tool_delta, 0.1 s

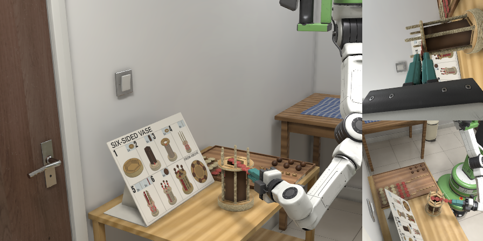R 210 616 1465, -39 0 92, 0 100 0, 7. Base. Camera 774, -1 28 96, 100 3 0

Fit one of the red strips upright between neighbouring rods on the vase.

R500499500500500500495 B500500500
